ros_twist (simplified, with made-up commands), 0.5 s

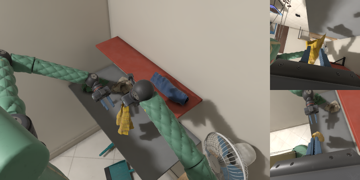R 554 238 393, -4 57 -82, 100 7 0, 2. L 541 414 178, 6 -91 -40, 100 6 0, 30. Base. Camera 208 -330 1164, 39 57 -72, 82 -57 0

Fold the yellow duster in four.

right_twist: {linear: {x: 0.000, y: 0.000, z: 0.000}, angular: {x: 0.00, y: 0.00, z: 0.00}}
right_gripper: {position: 0.000}
left_twist: {linear: {x: 0.000, y: 0.000, z: 0.000}, angular: {x: 0.00, y: 0.00, z: 0.00}}
left_gripper: {position: 0.030}
cmd_vel: {linear: {x: 0.000, y: 0.000}, angular: {z: 0.000}}
